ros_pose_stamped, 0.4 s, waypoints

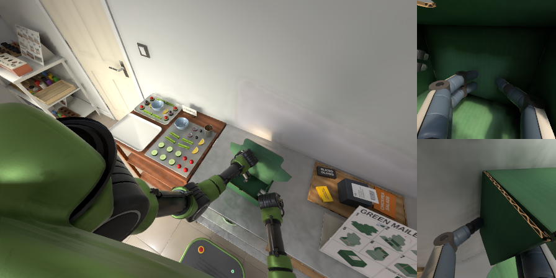R 520 -80 884, 49 31 -81, -6 94 32, 5, tips 0 -12 142, 12 10 143, -12 9 145. L 554 71 887, 2 -30 -95, 15 94 -29, 29, tips 0 24 145, 12 -23 147, -12 -23 147. Base. Head 29 53. Camera 97 36 1813, 52 29 -80, 49 -87 0
right_pose: {position: {x: 0.5195, y: -0.0800, z: 0.8837}, orientation: {x: 0.012, y: 0.952, z: 0.167, w: 0.257}}
right_gripper: {position: 0.0046}
right_thumb: {thumb_x: 0.0000, thumb_y: -0.0118, thumb_z: 0.1421}
right_index: {index_x: 0.0115, index_y: 0.0104, index_z: 0.1434}
right_middle: {middle_x: -0.0115, middle_y: 0.0095, middle_z: 0.1447}
left_pose: {position: {x: 0.5538, y: 0.0708, z: 0.8865}, orientation: {x: 0.074, y: 0.986, z: -0.150, w: 0.023}}
left_gripper: {position: 0.0294}
left_thumb: {thumb_x: 0.0000, thumb_y: 0.0237, thumb_z: 0.1451}
left_index: {index_x: 0.0115, index_y: -0.0228, index_z: 0.1465}
left_middle: {middle_x: -0.0115, middle_y: -0.0228, middle_z: 0.1465}
base: {forward: 0.0000, left: 0.0000, turn_left: 0.000}
head: {pan: 0.513, tilt: 0.928}

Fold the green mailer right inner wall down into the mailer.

right_pose: {position: {x: 0.5154, y: -0.0764, z: 0.8965}, orientation: {x: 0.011, y: 0.947, z: 0.174, w: 0.269}}
right_gripper: {position: 0.0129}
right_thumb: {thumb_x: 0.0000, thumb_y: -0.0169, thumb_z: 0.1429}
right_index: {index_x: 0.0115, index_y: 0.0150, index_z: 0.1436}
right_middle: {middle_x: -0.0115, middle_y: 0.0141, middle_z: 0.1451}
left_pose: {position: {x: 0.5539, y: 0.0603, z: 0.9252}, orientation: {x: 0.074, y: 0.985, z: -0.157, w: 0.023}}
left_gripper: {position: 0.0491}
left_thumb: {thumb_x: 0.0000, thumb_y: 0.0417, thumb_z: 0.1481}
left_index: {index_x: 0.0115, index_y: -0.0253, index_z: 0.1465}
left_middle: {middle_x: -0.0115, middle_y: -0.0246, middle_z: 0.1465}
base: {forward: 0.0000, left: -0.0001, turn_left: 0.000}
